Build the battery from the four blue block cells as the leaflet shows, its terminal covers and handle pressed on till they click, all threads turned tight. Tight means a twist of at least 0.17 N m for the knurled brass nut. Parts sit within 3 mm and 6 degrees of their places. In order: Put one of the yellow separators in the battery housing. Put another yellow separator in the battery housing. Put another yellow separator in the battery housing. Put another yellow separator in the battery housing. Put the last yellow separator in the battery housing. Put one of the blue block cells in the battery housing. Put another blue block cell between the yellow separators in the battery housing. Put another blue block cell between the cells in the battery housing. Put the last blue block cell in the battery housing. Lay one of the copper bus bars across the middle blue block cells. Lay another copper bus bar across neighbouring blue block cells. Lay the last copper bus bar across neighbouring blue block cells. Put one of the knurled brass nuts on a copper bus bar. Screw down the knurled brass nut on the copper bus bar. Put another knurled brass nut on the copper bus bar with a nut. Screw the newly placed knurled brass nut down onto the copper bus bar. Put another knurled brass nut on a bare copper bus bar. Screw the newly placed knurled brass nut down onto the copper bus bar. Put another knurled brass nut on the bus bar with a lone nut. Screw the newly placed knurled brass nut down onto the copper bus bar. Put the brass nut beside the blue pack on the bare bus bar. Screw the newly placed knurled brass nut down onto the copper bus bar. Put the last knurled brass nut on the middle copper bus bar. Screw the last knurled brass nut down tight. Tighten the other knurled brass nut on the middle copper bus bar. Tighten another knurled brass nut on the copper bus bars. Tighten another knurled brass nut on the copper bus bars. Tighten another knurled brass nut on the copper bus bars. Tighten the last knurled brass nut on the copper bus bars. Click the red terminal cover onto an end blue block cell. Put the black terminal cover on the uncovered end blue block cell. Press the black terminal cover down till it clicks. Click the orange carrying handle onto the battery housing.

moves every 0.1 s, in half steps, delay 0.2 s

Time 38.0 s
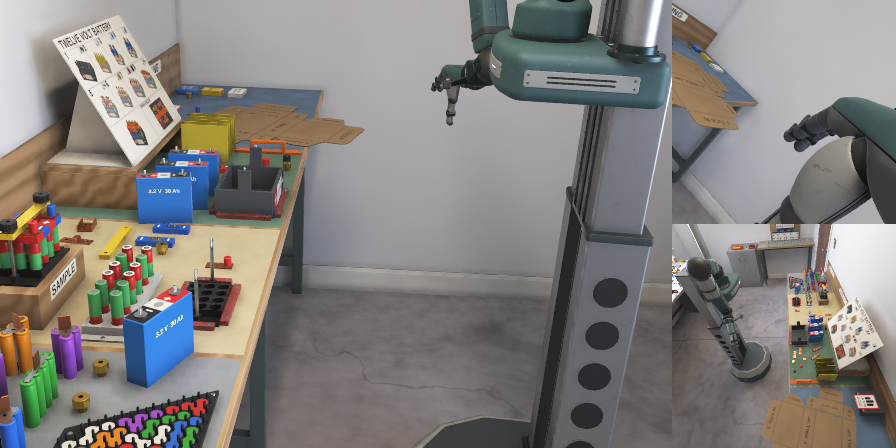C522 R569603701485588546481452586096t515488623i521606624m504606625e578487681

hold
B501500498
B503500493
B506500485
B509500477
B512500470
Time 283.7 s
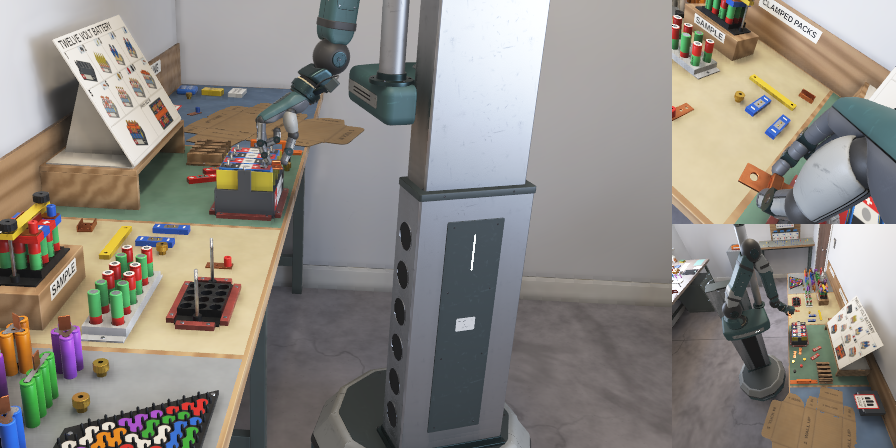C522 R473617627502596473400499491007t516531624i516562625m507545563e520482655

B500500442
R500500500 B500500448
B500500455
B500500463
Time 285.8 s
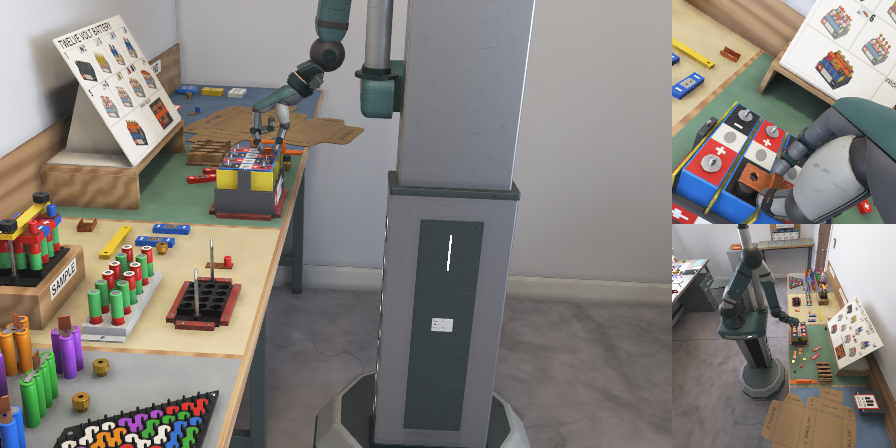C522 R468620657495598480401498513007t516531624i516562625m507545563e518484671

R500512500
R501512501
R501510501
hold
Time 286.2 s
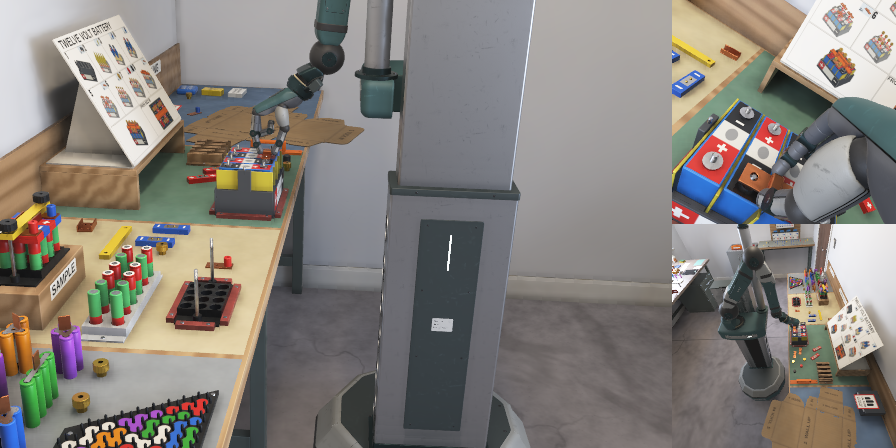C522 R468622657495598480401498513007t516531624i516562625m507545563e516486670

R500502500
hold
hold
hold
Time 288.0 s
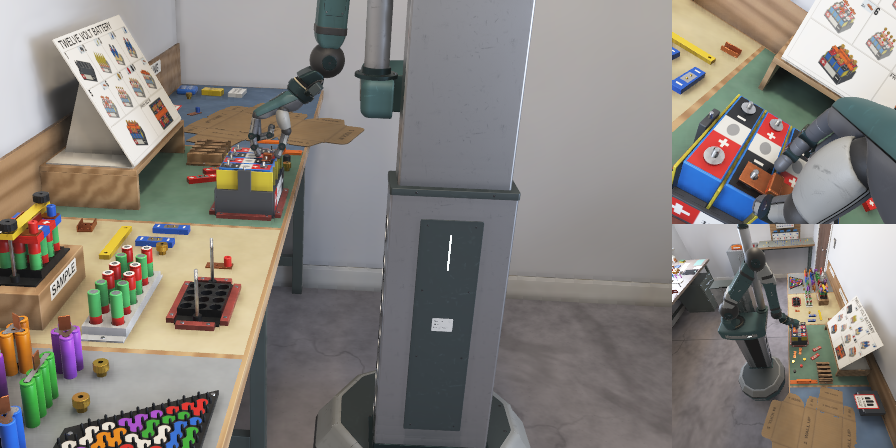C522 R468624658495598480401498513017t516525624i516569625m507544567e514487670

Rm500500502
Rm500500502
hold
Rm500500502
R500490503501500499500t500498500i500502500m500500502
R497468506
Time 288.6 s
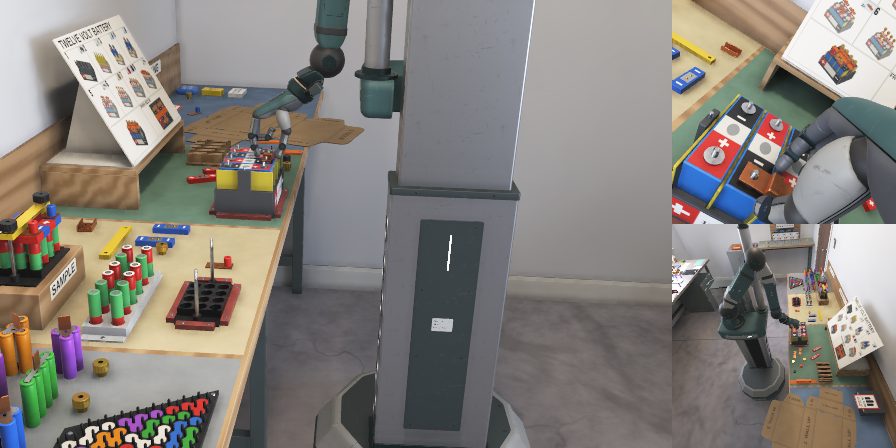C522 R468624658495598480401498513017t515525624i515569625m506544572e514487670

R492462526506502500500t500498500
R481472559511504500500
R469490589515504498500
R467502609518506495500
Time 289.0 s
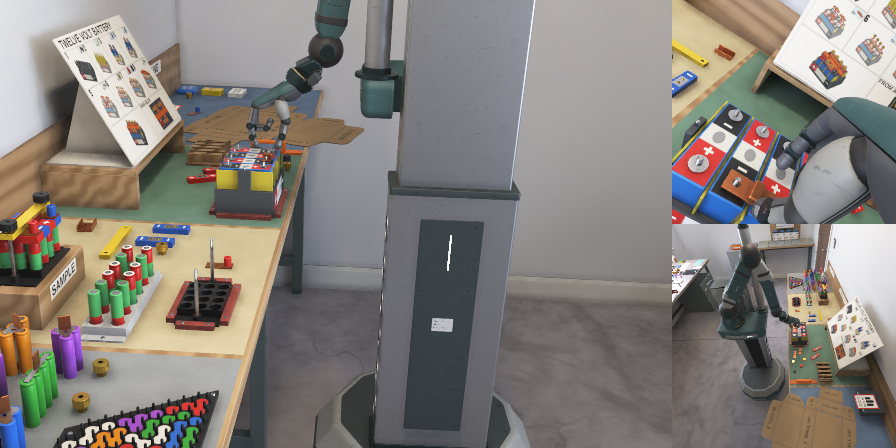C522 R467618661496598482401498514020t515523624i515571625m506544574e519483672

R474528610518506495500
R484564600515504495500
R492594580513502495500
R495604555508502497500
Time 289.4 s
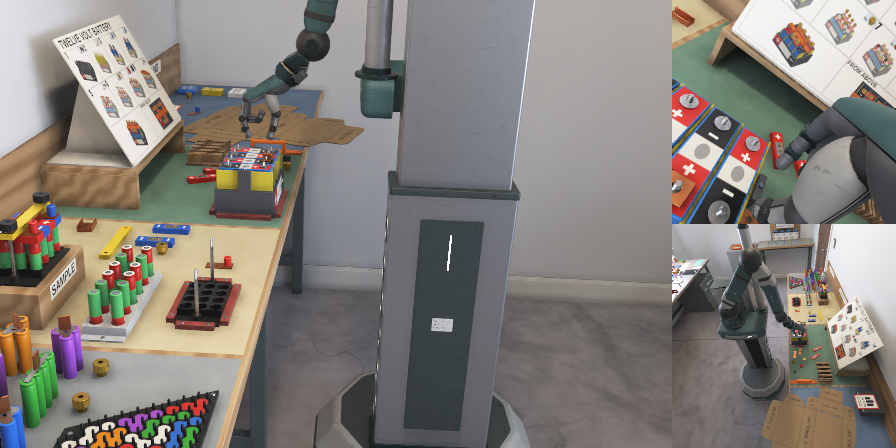C522 R461621682498600494401499517020t515523624i515571625m506544574e518484681

R500594535506502500500
R502574524
R502544515
R502520507
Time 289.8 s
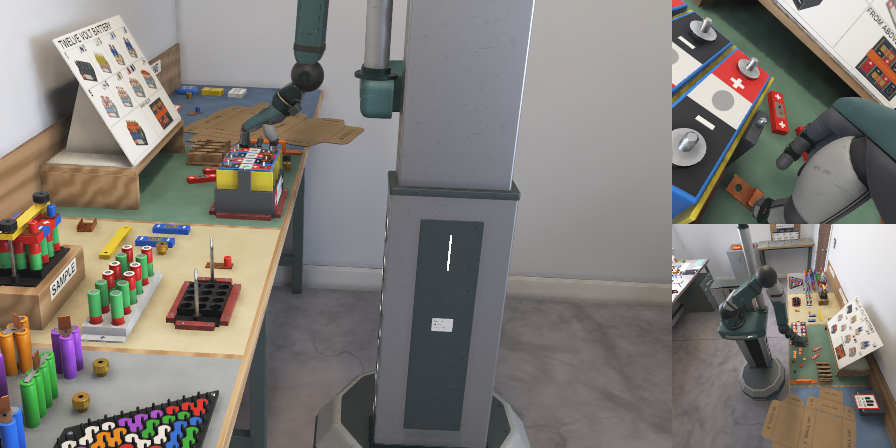C522 R460641693500600499402501518020t515523624i515571625m506544574e502500689

hold
R501500501500500500500
hold
R500506500
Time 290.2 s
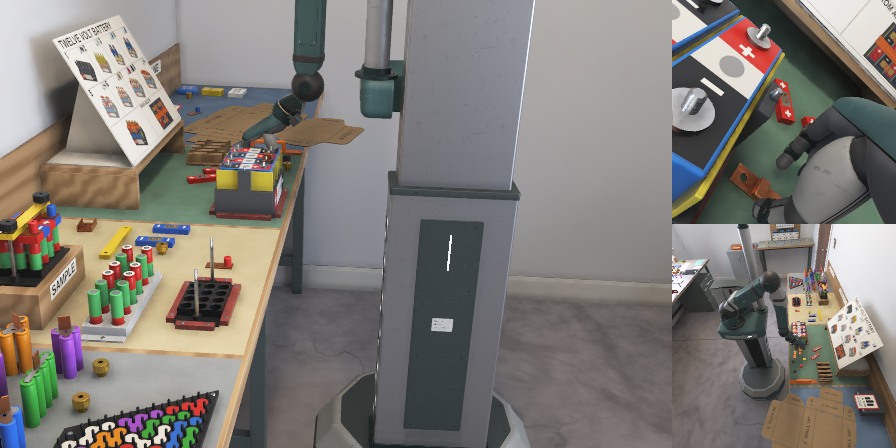C522 R460645694500600500402500519020t515523624i515571625m506544574e499505691

R500516500
R500522500
R500524500
R500518500
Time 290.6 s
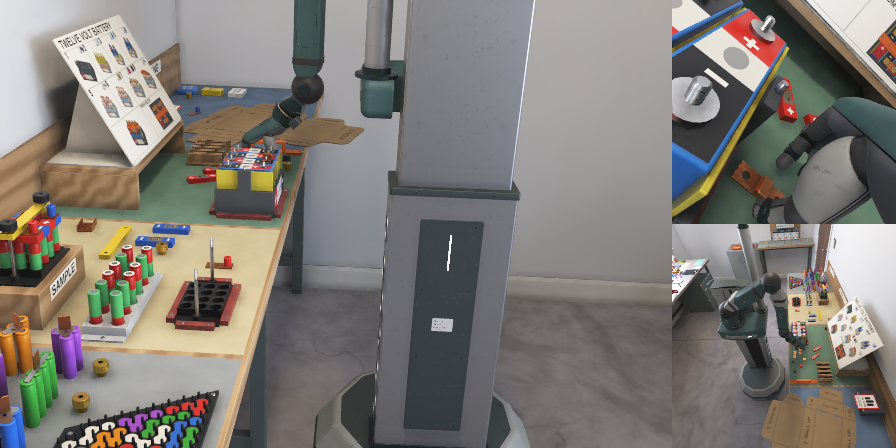C522 R460647694500600500402500519020t515523624i515571625m506544574e498506691

hold
hold
hold
Rt500505500i500495500
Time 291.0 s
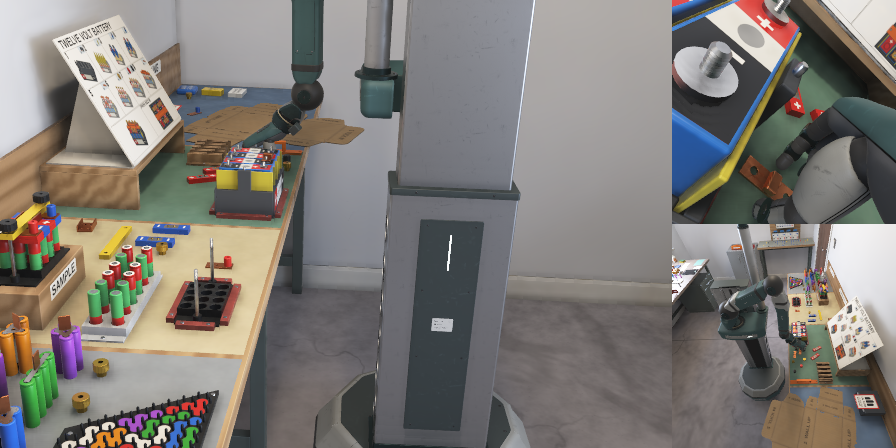C522 R460650694500600500402500519020t515523624i515571625m506544574e496510691

hold
Ri500494500
Rt500504500i500494500
Ri500494500
Rt500503500i501494500
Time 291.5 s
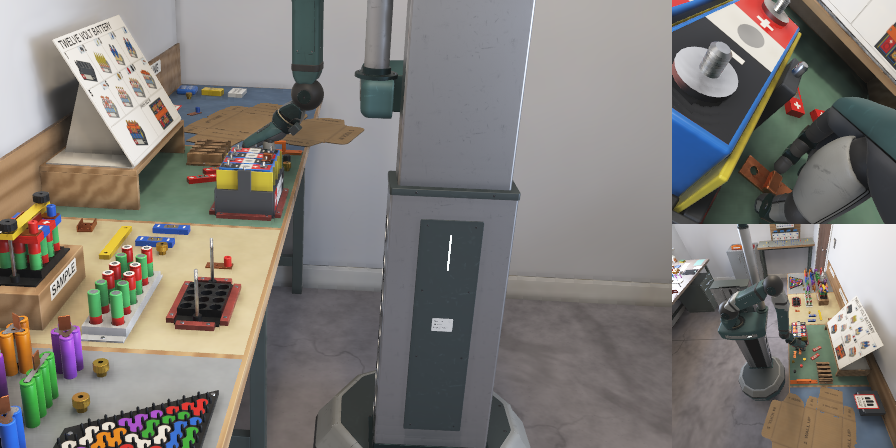C522 R460650694500600500402500519013t515527624i515566626m506544574e496510691

Rt500504500i501494500
Rt500501500i500496499
Rt500507498i501491497m500500499
Rt501513496i502486495m500500497
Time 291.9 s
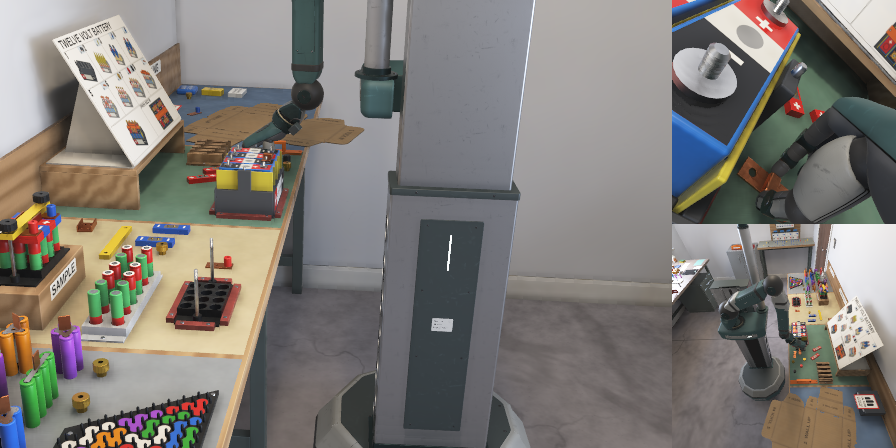C522 R460650694500600500402500519008t515529624i516562626m506544574e496510691

Rt502516495i503485494
Rt502517495i503484495m500500497
Rm500500497
Rm500500497
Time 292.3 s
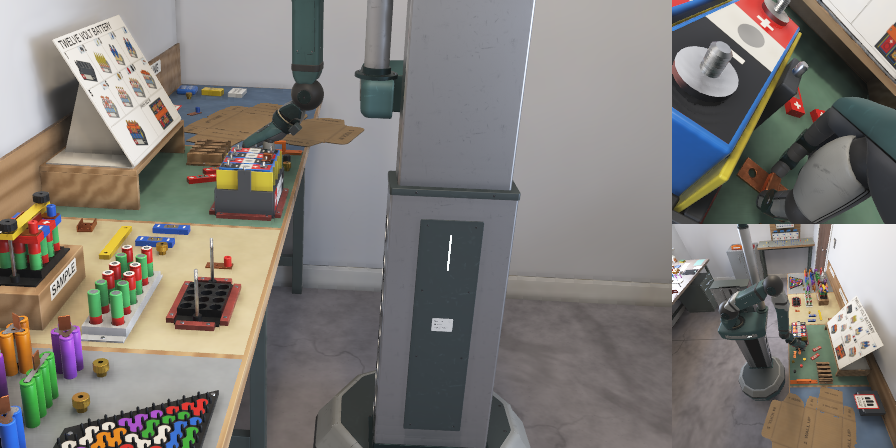C522 R460650694500600500402500519007t515530624i516560625m506544571e496510691

Rm500500497
R500488500
R500466500i502485494m500500497
R498438496
